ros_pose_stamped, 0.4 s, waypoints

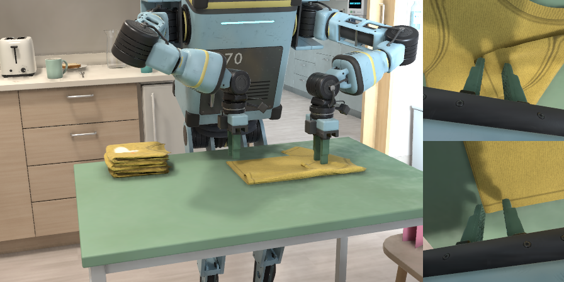R 305 -102 34, 2 -2 -100, 100 0 2, 28. L 398 128 21, 0 0 -100, 100 0 0, 28. Base. Camera 1698 -567 469, -93 26 -26, 28 96 -2
right_pose: {position: {x: 0.3049, y: -0.1023, z: 0.0343}, orientation: {x: 0.707, y: 0.707, z: -0.001, w: 0.012}}
right_gripper: {position: 0.0283}
left_pose: {position: {x: 0.3977, y: 0.1279, z: 0.0210}, orientation: {x: -0.706, y: -0.709, z: -0.002, w: 0.000}}
left_gripper: {position: 0.0284}
base: {forward: 0.0000, left: 0.0000, turn_left: 0.000}

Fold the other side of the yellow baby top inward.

right_pose: {position: {x: 0.3048, y: -0.1022, z: 0.0342}, orientation: {x: 0.707, y: 0.707, z: -0.001, w: 0.012}}
left_pose: {position: {x: 0.2618, y: 0.1371, z: 0.0336}, orientation: {x: -0.706, y: -0.709, z: -0.002, w: 0.001}}
base: {forward: -0.0001, left: 0.0001, turn_left: 0.000}
